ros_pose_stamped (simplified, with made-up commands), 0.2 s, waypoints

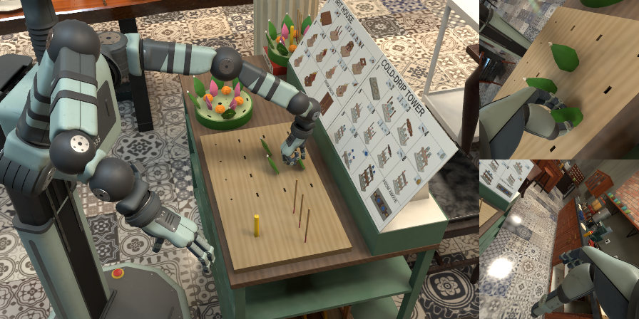R 443 -331 438, 0 0 -100, 100 0 0, 81, tips 13 -10 103, 18 89 104, 3 90 105, -11 90 102. L 559 360 61, 37 18 -91, 82 40 41, 19, tips 12 -24 104, 19 -56 105, 5 -55 105, -8 -34 55. Base. Camera 695 -876 1214, -19 71 -68, 97 24 -2
right_pose: {position: {x: 0.4434, y: -0.3309, z: 0.4381}, orientation: {x: -0.707, y: -0.707, z: 0.001, w: 0.001}}
right_gripper: {position: 0.0806}
right_thumb: {thumb_x: 0.0125, thumb_y: -0.0103, thumb_z: 0.1033}
right_index: {index_x: 0.0178, index_y: 0.0890, index_z: 0.1043}
right_middle: {middle_x: 0.0033, middle_y: 0.0896, middle_z: 0.1053}
right_ring: {ring_x: -0.0105, ring_y: 0.0899, ring_z: 0.1022}
left_pose: {position: {x: 0.5591, y: 0.3596, z: 0.0611}, orientation: {x: 0.516, y: 0.830, z: 0.179, w: 0.111}}
left_gripper: {position: 0.0186}
left_thumb: {thumb_x: 0.0125, thumb_y: -0.0242, thumb_z: 0.1044}
left_index: {index_x: 0.0195, index_y: -0.0556, index_z: 0.1054}
left_middle: {middle_x: 0.0051, middle_y: -0.0551, middle_z: 0.1052}
left_ring: {ring_x: -0.0083, ring_y: -0.0338, ring_z: 0.0555}
base: {forward: 0.0000, left: 0.0000, turn_left: 0.000}

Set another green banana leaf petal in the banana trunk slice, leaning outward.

right_pose: {position: {x: 0.4436, y: -0.3307, z: 0.4383}, orientation: {x: -0.707, y: -0.707, z: 0.000, w: 0.001}}
left_pose: {position: {x: 0.5585, y: 0.3588, z: 0.0618}, orientation: {x: 0.517, y: 0.830, z: 0.179, w: 0.108}}
left_gripper: {position: 0.0101}
left_thumb: {thumb_x: 0.0126, thumb_y: -0.0295, thumb_z: 0.1044}
left_index: {index_x: 0.0195, index_y: -0.0500, index_z: 0.1054}
left_middle: {middle_x: 0.0051, middle_y: -0.0487, middle_z: 0.1052}
left_ring: {ring_x: -0.0083, ring_y: -0.0338, ring_z: 0.0564}
base: {forward: -0.0001, left: 0.0003, turn_left: 0.000}
